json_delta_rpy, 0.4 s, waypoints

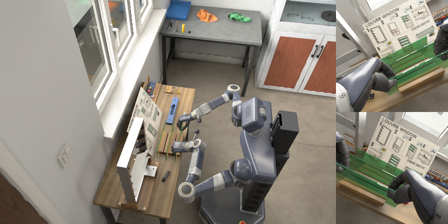R 465 -197 94, 18 26 -95, 98 0 19, 0, tips 15 39 124, 21 53 126, 5 53 125, -13 52 122, -28 53 109. L 466 -25 95, 18 -26 -95, -98 1 -19, 0, tips 15 -39 124, 21 -53 125, 4 -53 124, -12 -52 122, -28 -53 110. Base. Camera 309 996 1617, 14 -65 -74, -98 -20 -1

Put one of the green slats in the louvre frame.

{"right": {"position": {"x": 0.4, "y": -0.6, "z": 43.7}, "rotation": {"roll": 0.1, "pitch": 0.0, "yaw": -0.2}, "thumb": {"thumb_x": 5.8, "thumb_y": 40.4, "thumb_z": -24.4}, "index": {"index_x": -2.6, "index_y": -21.9, "index_z": -11.9}, "middle": {"middle_x": 0.3, "middle_y": -9.7, "middle_z": -4.8}, "ring": {"ring_x": 1.1, "ring_y": -6.5, "ring_z": -2.9}, "little": {"little_x": 0.5, "little_y": -2.7, "little_z": -0.3}}, "left": {"position": {"x": 0.5, "y": -0.1, "z": 43.6}, "rotation": {"roll": -0.2, "pitch": -0.1, "yaw": 0.4}, "thumb": {"thumb_x": 5.9, "thumb_y": -39.8, "thumb_z": -23.6}, "index": {"index_x": -2.1, "index_y": 21.6, "index_z": -10.7}, "middle": {"middle_x": 0.4, "middle_y": 9.5, "middle_z": -4.7}, "ring": {"ring_x": 0.8, "ring_y": 6.6, "ring_z": -2.8}, "little": {"little_x": 1.9, "little_y": 4.7, "little_z": -1.5}}}
